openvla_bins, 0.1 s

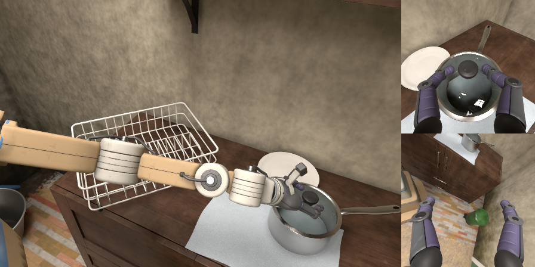R 54 472 62, 35 5 93, 92 -18 -34, 126, tips 0 -74 146, 0 74 147. L 276 163 692, 77 22 59, 39 57 -72, 54, tips 0 35 146, 0 -35 147. Camera 689, 3 -79 -62

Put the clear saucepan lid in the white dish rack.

128 128 128 128 128 128 255 128 128 128 128 128 128 128 128 128 128 128 128 65 128 126 128 128 130 128
